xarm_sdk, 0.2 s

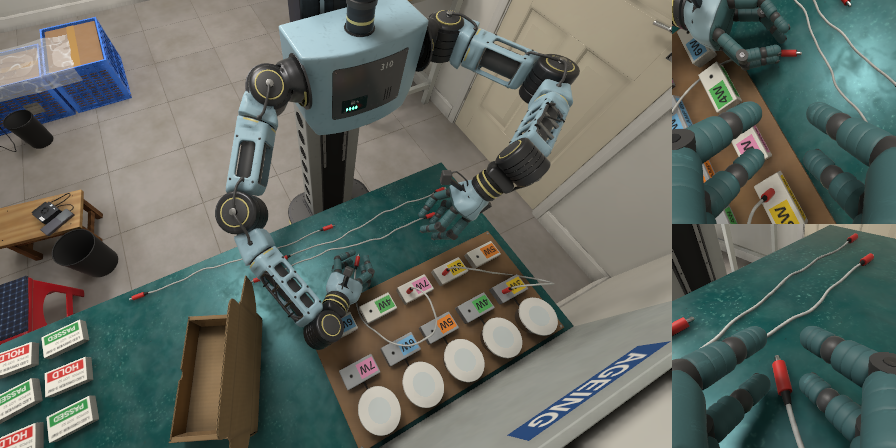R 424 -176 41, -59 72 -37, 78 63 0, 20, tips 19 -18 130, 19 18 130, -19 19 130, -19 -18 130. L 462 -20 184, -11 -57 -81, -82 52 -25, 28, tips 19 22 131, 19 -22 131, -19 -22 131, -19 22 131. Base. Camera 660 -373 816, -41 22 -88, 45 89 2
right.set_servo_cartesian([423.7, -176.2, 41.3, 180.0, -68.1, 129.2])
right.set_gripper_position(155)
right.move_thumb(18.6, -18.4, 130.4)
right.move_index(18.6, 18.1, 130.3)
right.move_middle(-18.6, 18.7, 130.4)
right.move_ring(-18.6, -17.8, 130.3)
left.set_servo_cartesian([462.4, -20.1, 183.6, -162.9, -31.7, -131.5])
left.set_gripper_position(212)
left.move_thumb(18.6, 22.0, 130.9)
left.move_index(18.6, -22.0, 131.1)
left.move_middle(-18.6, -21.8, 131.5)
left.move_ring(-18.6, 22.1, 130.7)
base.move(0.0, 0.0, 0.0)

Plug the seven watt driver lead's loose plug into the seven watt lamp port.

right.set_servo_cartesian([419.7, -172.5, 24.5, 179.8, -68.1, 129.1])
right.set_gripper_position(108)
right.move_thumb(18.6, -15.1, 130.7)
right.move_index(18.6, 15.2, 130.5)
right.move_middle(-18.6, 15.9, 130.7)
right.move_ring(-18.6, -15.5, 130.8)
left.set_servo_cartesian([462.4, -20.2, 183.6, -162.8, -31.7, -131.5])
left.set_gripper_position(213)
left.move_thumb(18.6, 22.1, 130.9)
left.move_index(18.6, -22.1, 131.1)
left.move_middle(-18.6, -22.2, 131.5)
left.move_ring(-18.6, 22.2, 130.6)
base.move(0.0, -0.2, 0.0)
